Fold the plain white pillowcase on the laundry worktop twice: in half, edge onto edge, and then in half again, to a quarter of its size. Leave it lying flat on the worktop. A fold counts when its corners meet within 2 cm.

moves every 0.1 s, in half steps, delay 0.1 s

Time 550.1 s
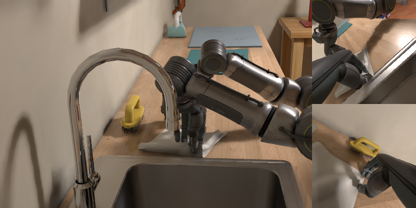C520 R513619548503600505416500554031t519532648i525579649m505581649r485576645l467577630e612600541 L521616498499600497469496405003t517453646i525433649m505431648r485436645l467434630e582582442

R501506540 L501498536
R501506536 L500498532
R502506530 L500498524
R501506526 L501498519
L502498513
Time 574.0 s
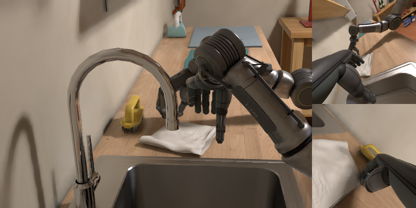C520 R509619557495600506400495494000t519552645i525566648m505568648r485565645l467568630e615601563 L532590478499599514503514401110t518508648i525381649m505380649r485380645l467382625e587593417

R503492501t500493502i500505501m500504501r500505500l499504501
R502492499t499484502i500512501m500511501r500510500l500510501
R502492499t499479502i500516501m500515501r500514499l500513500
R502492499t500483501m500512500l501514499
R503490501r500511500
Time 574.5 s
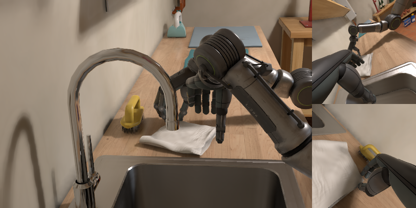C520 R509618557495600506400495494030t518533648i525581649m505581649r485577644l467579630e615601563 L532590478499599514503514401110t518508648i525381649m505380649r485380645l467382625e587593417

R503486501i500502500l500506500
R504482502
R505476504
R510470510
R514464517
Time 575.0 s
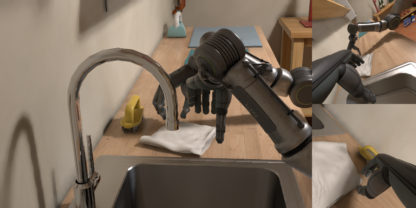C520 R509616558495600506400495494040t518527648i525584649m505585649r485585645l467587630e614600564 L532590478499599514503514401110t518508648i525381649m505380649r485380645l467382625e587593417

R522462528
R526464538
R527470542
R525478536
R518486526
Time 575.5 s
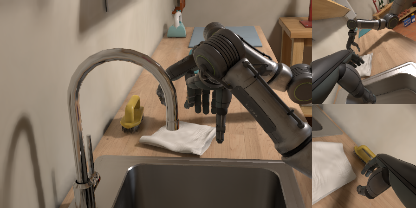C520 R513609564495600506400495494040t518527648i525584649m505585649r485585645l467587630e615599570 L532590478499599514503514401110t518508648i525381649m505380649r485380645l467382625e587593417

hold
hold
hold
hold
R510492510500498500500t500497500i500503500m500503500r500503500l500503500
R516486523500496500500t500494500i500506500m500506500r500506500l500506500
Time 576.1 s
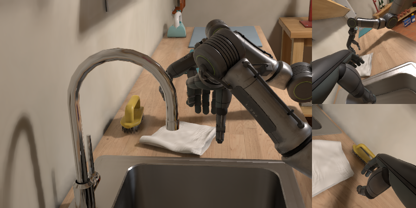C520 R515608566495600506400495494040t518527648i525584649m505585649r485585645l467587630e616599573 L532590478499599514503514401110t518508648i525381649m505380649r485380645l467382625e587593417

R527480542498492501500t500491500i500509500m500509500r500509500l500509500
R536474555496488501500t500489500i500510500m500510500r500510500l500510500
R545468569496486501500t500489500i500511500m500510500r500510500l500511500
R550464575496484501500t500490500i500510500m500509500r500509500l500508500
R552462578496484501500i500506500
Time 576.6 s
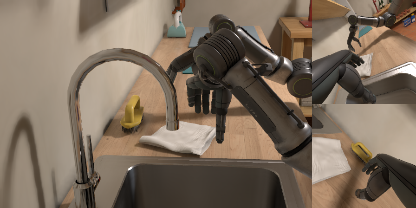C520 R519605574494600505401495489066t518514648i525598649m505598649r485598645l467602630e619598583 L532590478500599514503514401110t518508648i525381649m505380649r485380645l467382625e587593417

R551462581496484501500l500502499
R551460581494484499500
R551462581494482499500
R551462577494484499500l500503499
R546464570496484501500
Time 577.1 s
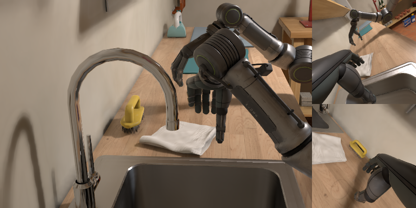C520 R529598589494600501403494478078t518508648i525603649m505603649r485604645l468603631e628591604 L532590478499599514503514401110t518508648i525381649m505380649r485380645l467382625e587593417

R539468560496488501500
R532476546496490501500
R521484530497494499500
hold
R505494504
